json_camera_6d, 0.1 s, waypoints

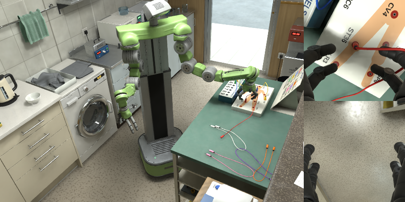R -167 170 1873, 12 80 60, 70 36 -61, 126, tips 18 -74 147, 18 74 147, -18 74 147, -18 -74 147. L 711 -25 2047, 9 68 73, 100 -6 -7, 65, tips 18 45 136, 18 -36 137, -18 -37 137, -18 37 137. Base. Camera 2111, -9 -81 -57
{"right": {"position": [-0.167, 0.170, 1.873], "rotation": [0.702, -0.489, 0.518, 0.703, 0.358, -0.615], "gripper": 0.126, "thumb": [0.018, -0.074, 0.147], "index": [0.018, 0.074, 0.147], "middle": [-0.018, 0.074, 0.147], "ring": [-0.018, -0.074, 0.147]}, "left": {"position": [0.711, -0.025, 2.047], "rotation": [0.005, -0.732, 0.681, 0.996, -0.061, -0.072], "gripper": 0.065, "thumb": [0.018, 0.045, 0.136], "index": [0.018, -0.036, 0.137], "middle": [-0.018, -0.037, 0.137], "ring": [-0.018, 0.037, 0.137]}, "base": [0.000, 0.000, 0.000]}

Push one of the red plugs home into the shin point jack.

{"right": {"position": [-0.167, 0.170, 1.873], "rotation": [0.692, -0.494, 0.526, 0.713, 0.352, -0.607], "gripper": 0.126, "thumb": [0.018, -0.074, 0.147], "index": [0.018, 0.074, 0.147], "middle": [-0.018, 0.074, 0.147], "ring": [-0.018, -0.074, 0.147]}, "left": {"position": [0.710, -0.031, 2.043], "rotation": [0.005, -0.741, 0.672, 0.996, -0.057, -0.070], "gripper": 0.089, "thumb": [0.018, 0.057, 0.146], "index": [0.018, -0.048, 0.147], "middle": [-0.018, -0.048, 0.146], "ring": [-0.018, 0.048, 0.147]}, "base": [0.000, 0.000, 0.000]}
